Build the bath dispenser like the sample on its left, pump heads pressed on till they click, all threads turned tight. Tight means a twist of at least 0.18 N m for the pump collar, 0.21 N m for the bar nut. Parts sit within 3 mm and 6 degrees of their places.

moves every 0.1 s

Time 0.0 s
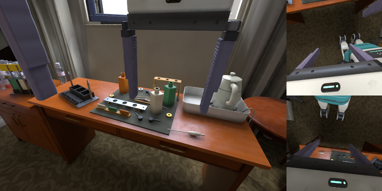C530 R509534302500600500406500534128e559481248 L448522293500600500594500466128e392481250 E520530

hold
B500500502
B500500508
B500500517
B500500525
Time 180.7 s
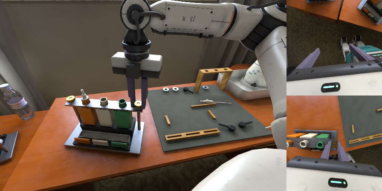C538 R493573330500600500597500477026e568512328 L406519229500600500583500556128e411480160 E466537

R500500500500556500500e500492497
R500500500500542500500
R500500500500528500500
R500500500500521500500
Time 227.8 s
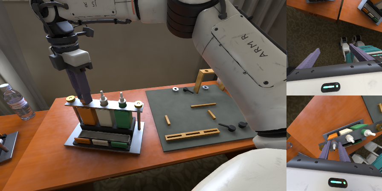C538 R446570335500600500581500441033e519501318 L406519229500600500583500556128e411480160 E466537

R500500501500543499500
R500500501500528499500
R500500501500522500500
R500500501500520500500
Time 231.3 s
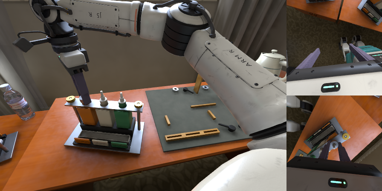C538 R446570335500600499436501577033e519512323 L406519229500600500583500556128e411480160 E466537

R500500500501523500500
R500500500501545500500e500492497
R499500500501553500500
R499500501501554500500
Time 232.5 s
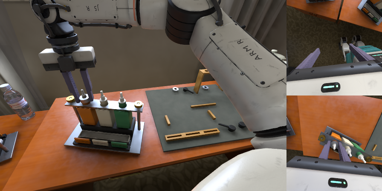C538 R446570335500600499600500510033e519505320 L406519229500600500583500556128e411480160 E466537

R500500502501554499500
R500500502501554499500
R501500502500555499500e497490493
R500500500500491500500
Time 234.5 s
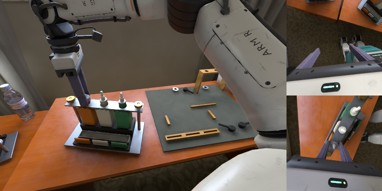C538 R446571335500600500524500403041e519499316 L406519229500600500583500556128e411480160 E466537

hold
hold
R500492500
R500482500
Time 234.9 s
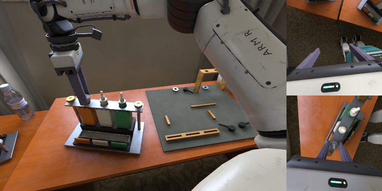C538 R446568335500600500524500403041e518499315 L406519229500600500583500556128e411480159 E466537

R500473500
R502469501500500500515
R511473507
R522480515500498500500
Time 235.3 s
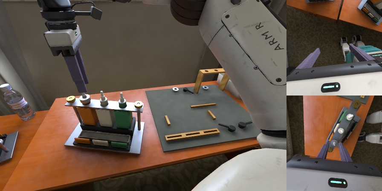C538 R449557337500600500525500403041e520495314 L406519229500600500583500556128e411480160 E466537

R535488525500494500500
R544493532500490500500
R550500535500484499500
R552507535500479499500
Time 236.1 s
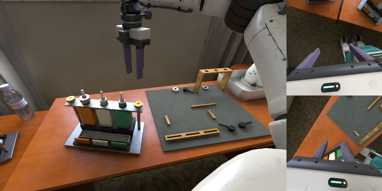C538 R488561363500600500568500427056e552501325 L406519229500600500583500556128e411480159 E466537

R550519532500476500500
R550518532500477500500
R550520532501477499500
R550521532501476499500
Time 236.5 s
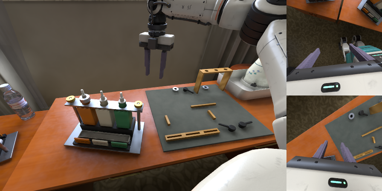C538 R513570379500600500591500459056e565508327 L406519229500600500583500556128e411480160 E466537

R550522531500477500500
R549524530500479500500
R547527530501483500500
R544530528501488499500e507515503
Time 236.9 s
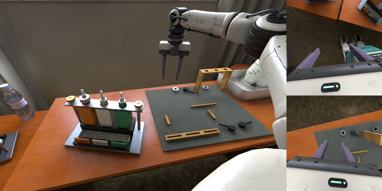C538 R534582393500600499599500486056e573517328 L406519229500600500583500556128e411480160 E466537

R538530523501493499500e504515504
R529527518e503518504
R517523510
R507518505
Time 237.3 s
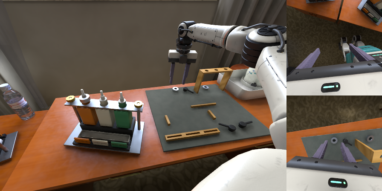C538 R545593399500600500600500490056e574523330 L406519229500600500583500556128e411480160 E466537

R501509502
R499503500500500500500
hold
hold
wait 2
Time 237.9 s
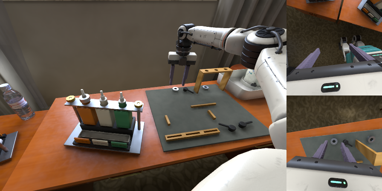C538 R545594399500600500600500490056e574524330 L406519229500600500583500556128e411480160 E466537

R499508501
R499517501
R499520500
R500518500
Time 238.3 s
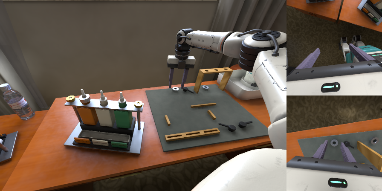C538 R544600399500600500600500490056e574527331 L406519229500600500583500556128e411480160 E466537

R500515500
R500512500
R500506500
R500502500501500500460
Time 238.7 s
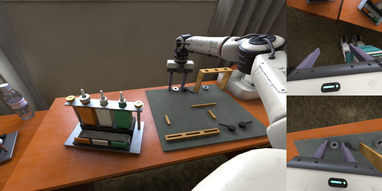C538 R544605399500600500600500490056e574529331 L406519229500600500583500556128e411480160 E466537

R500500500501500500460
R500499500500500500460
hold
R500500500500500501460
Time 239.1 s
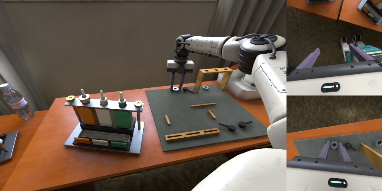C538 R544605399500600500600500490033e574528331 L406519229500600500583500556128e411480160 E466537

R500501500500500500490
R501499500500500500490
R500492500500500500490
R499483499
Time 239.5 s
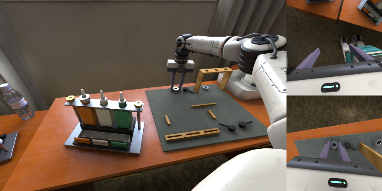C538 R545604399500600500600500490032e575528331 L406519229500600500583500556128e411480160 E466537

R492477494
R484473489
R473467481500498500500
R465462475500494500500
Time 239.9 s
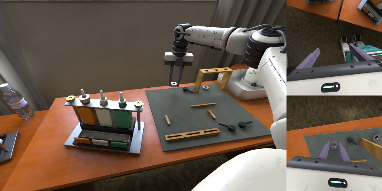C538 R537592394500600501600500492032e576523329 L406519229500600500583500556128e411480160 E466537

R460461470499487500500
R458464467499480500500e492480497
R457468465499475500500
R456470464499472500500
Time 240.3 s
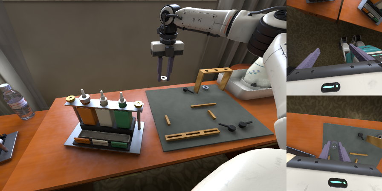C538 R520576381500600501598500519032e573515328 L406519229500600500583500556128e411480160 E466537

R455472464499471500500
R455473463500471500500
R455474462499471500500
R455474463499471500500e473483498
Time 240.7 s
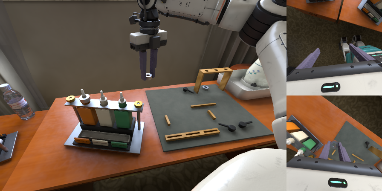C538 R500564364500600501580499560032e564509328 L406519229500600500583500556128e411480160 E466537

R455475463499471500500e470482496
R455476462500472500500
R454480461500475500500
R453485461499478501500
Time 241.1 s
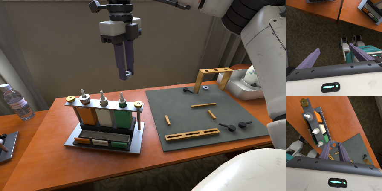C538 R480554347501600501549499587032e550502325 L406519229500600500583500556128e411480160 E466537

R456496464499486501500
R462506469500494500500
R475513479500498500500
R486516488
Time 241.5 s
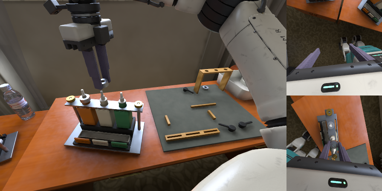C538 R465554335501600501536499593032e537501323 L406519229500600500583500556128e411480160 E466537

R495517496e500503502
R499515500
R501508500
R501503500
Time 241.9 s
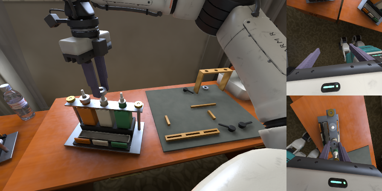C538 R463561333500600500536499593032e537502324 L406519229500600500583500556128e411480160 E466537

hold
hold
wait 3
R499508500
R499516501499500501500
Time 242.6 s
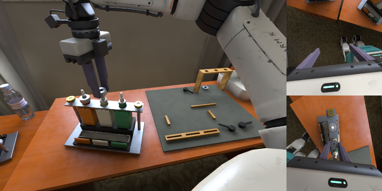C538 R463562333500600501537499593032e537503325 L406519229500600500583500556128e411480160 E466537

R500517501
R501513500
R500510500
R500509500
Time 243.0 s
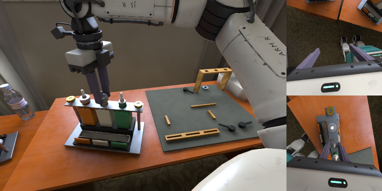C538 R463568333499600500537501593032e538505326 L406519229500600500583500556128e411480160 E466537

R500506500
hold
hold
R500504500500523500500
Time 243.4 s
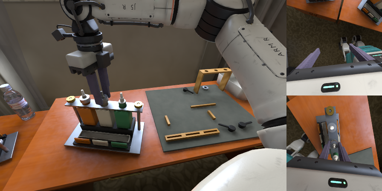C538 R463569333499600500540500591032e538506326 L406519229500600500583500556128e411480160 E466537

R500504499500547500500
R500504499499556500500e498490494
R499504499499557500500e498489493
R499504500499557500500e498490494
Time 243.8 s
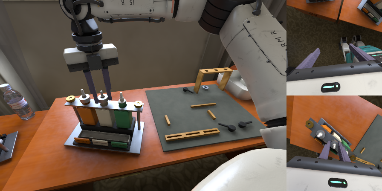C538 R463569333499600500595501532032e538501324 L406519229500600500583500556128e411480160 E466537

R499504500499556500500
R499504500499556500500
R499504500499557500500
R499504500499557500500
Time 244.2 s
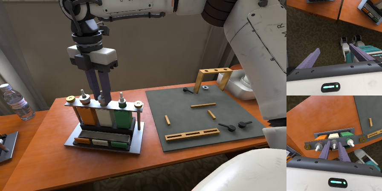C538 R462569333499600500587500451032e537497321 L406519229500600500583500556128e411480160 E466537

R499504500500557500500
R499504500500557500500e496487489
R499504501499553500510e496487489
R499504501500533500508e497493494
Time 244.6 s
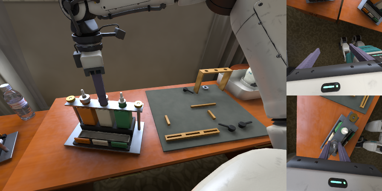C538 R462569333499600500533500406032e535492317 L406519229500600500583500556128e411480160 E466537

R499504500500512500500
hold
hold
R500499500
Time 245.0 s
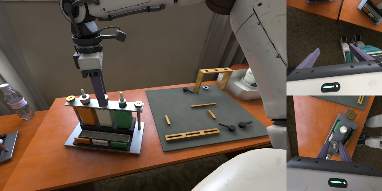C538 R462570333500600500523500403040e535492317 L406519229500600500583500556128e411480160 E466537

R500499500500496500500
R500499500500476500500
R500500500500454500500
R501500501500443500500
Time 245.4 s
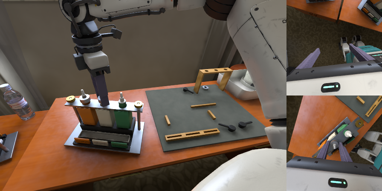C538 R462570333500600500556500417040e536494319 L406519229500600500583500556128e411480160 E466537

R501500501500441500500
R500500500500442500500
R500500500501442500500e502509506
R500500500501441501500
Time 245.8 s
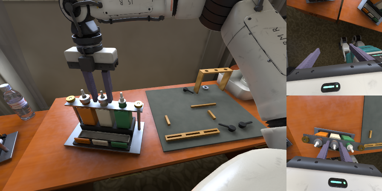C538 R463570333500600500600500501040e537499323 L406519229500600500583500556128e411480160 E466537

R500499500500441500500
R500500500500441500500
R500500500500441500500e500509505
R500500500500441500500
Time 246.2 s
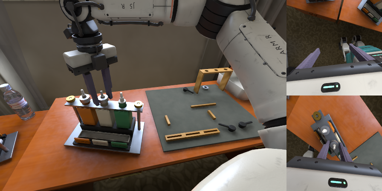C538 R463569333500600500562500579040e538504325 L406519229500600500583500556128e411480160 E466537

R500500500500442500500
R500500500500442500500
R500500500501441500500e500507503
R500499500500441500500
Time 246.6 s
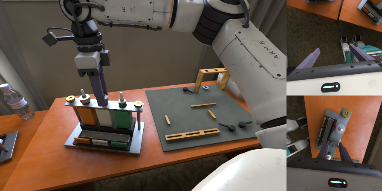C538 R462569333500600500490500599040e537508327 L406519229500600500583500556128e411480160 E466537

R500499499500441500500
R500500500500441500500
R500500500500441500500e499505502
R500500500500442500500
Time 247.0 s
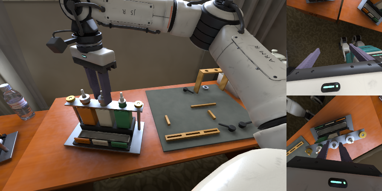C538 R463569333500600500411500545040e537511329 L406519229500600500583500556128e411480160 E466537

R500500500501442500500
R500500500500441500500
R500499500500441500500
R500500500500441500500
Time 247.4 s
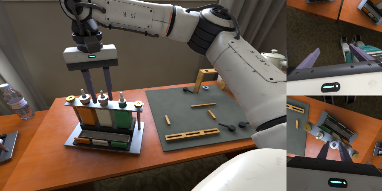C538 R462569333499600500409499460040e537515330 L406519229500600500583500556128e411480160 E466537

R501500500501441500500e499503501
R500500500501441500500
R500499500500445500484
R500500500500466499500
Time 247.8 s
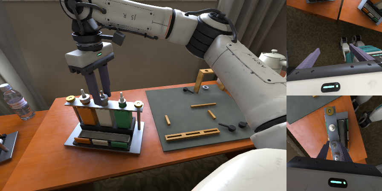C538 R463569333499600500461499408040e536517331 L406519229500600500583500556128e411480160 E466537

hold
R500500500501498500500
hold
R500500500500500500500
hold
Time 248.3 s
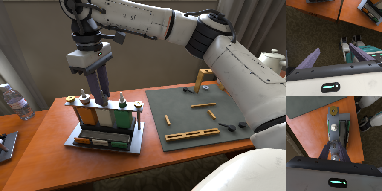C538 R463569333500600500471500404033e536518331 L406519229500600500583500556128e411480160 E466537

hold
R500500500500525500500
R500500500500549500500
R500500500500557500500e502492498
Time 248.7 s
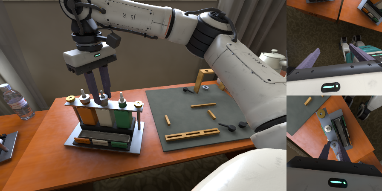C538 R463569333500600500431500427033e536517331 L406519229500600500583500556128e411480160 E466537

R500500500500558500500
R500500500500559500500
R500500500500558500500
R500500500500558500500e501492497
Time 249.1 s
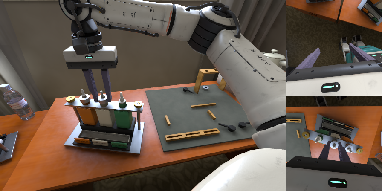C538 R463569333500600500400500506033e537514330 L406519229500600500583500556128e411480160 E466537

R500500500500556500500
R500500500500542500500
R500500500500527501500
R500500500500521501500
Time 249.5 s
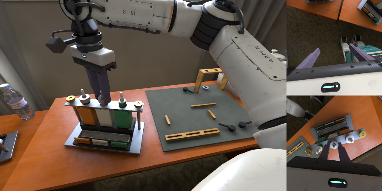C538 R463569333500600500419500559033e537512329 L406519229500600500583500556128e411480160 E466537

R500500500500520500500
R500500500500519500500
R500500500500521500500e501495498
R500500500500535500500
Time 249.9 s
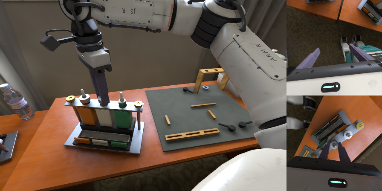C538 R463569333500600500443500582033e537510328 L406519229500600500583500556128e411480160 E466537

R500500500500547500500
R500500500500541500500
R500500500500528501500
R500500500500521501500
